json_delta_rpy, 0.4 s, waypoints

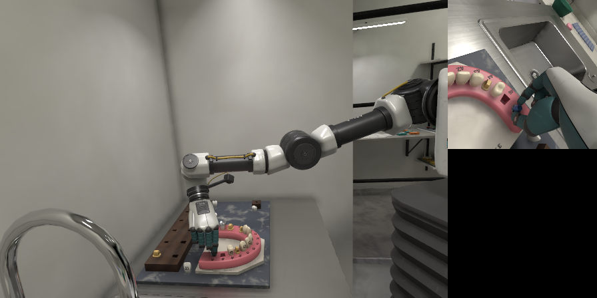R 595 -250 71, 0 2 -100, -3 100 2, 6, tips 16 32 124, 16 60 125, 7 45 70, -10 42 62, -22 41 56. Base. Camera 663 427 486, -18 -96 -19, -98 20 -9

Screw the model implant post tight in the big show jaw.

{"arm": {"position": {"x": 0.3, "y": 0.2, "z": 0.2}, "grip": 0.00, "thumb": {"thumb_x": -11.9, "thumb_y": 6.9, "thumb_z": 0.1}, "index": {"index_x": 11.0, "index_y": -5.5, "index_z": 0.1}, "middle": {"middle_x": 0.0, "middle_y": -0.1, "middle_z": -0.9}, "ring": {"ring_x": 0.0, "ring_y": 0.0, "ring_z": -0.7}, "little": {"little_x": 0.2, "little_y": 0.0, "little_z": 0.0}}, "base": {"forward": 0.0, "left": 0.1, "turn_left": 0.0}}
